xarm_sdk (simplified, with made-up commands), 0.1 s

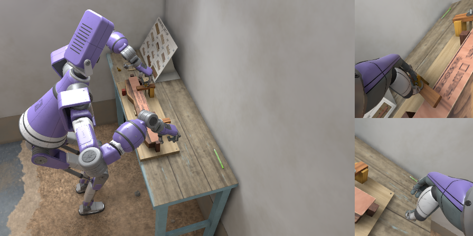R 452 -370 972, 1 0 -100, 100 -1 1, 44, tips 15 17 124, 24 76 125, 6 76 125, -10 40 66. L 480 157 908, 0 0 -100, -91 42 0, 4, tips 16 -33 124, 24 -59 126, 5 -46 121, -10 -40 62. Base. Camera 109 -1254 2107, 28 64 -72, 94 -33 7
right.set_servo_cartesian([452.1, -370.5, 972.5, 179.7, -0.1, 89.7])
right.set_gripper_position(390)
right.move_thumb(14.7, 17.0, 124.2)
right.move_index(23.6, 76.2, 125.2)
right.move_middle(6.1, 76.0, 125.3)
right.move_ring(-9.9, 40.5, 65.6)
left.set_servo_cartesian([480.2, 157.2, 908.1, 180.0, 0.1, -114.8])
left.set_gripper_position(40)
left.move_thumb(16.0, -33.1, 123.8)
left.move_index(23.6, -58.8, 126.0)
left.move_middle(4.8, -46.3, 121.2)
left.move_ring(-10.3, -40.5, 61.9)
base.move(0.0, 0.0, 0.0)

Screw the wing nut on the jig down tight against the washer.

right.set_servo_cartesian([451.9, -370.7, 972.6, 179.7, -0.1, 89.7])
right.set_gripper_position(391)
right.move_thumb(14.8, 16.7, 124.3)
right.move_index(23.6, 76.3, 125.2)
right.move_ring(-9.9, 40.5, 65.1)
left.set_servo_cartesian([480.0, 155.8, 908.3, 180.0, 0.0, -128.9])
left.set_gripper_position(0)
left.move_thumb(19.4, -68.1, 106.3)
left.move_index(19.5, -35.4, 115.0)
left.move_middle(4.7, -41.9, 118.7)
left.move_ring(-10.3, -41.0, 59.3)
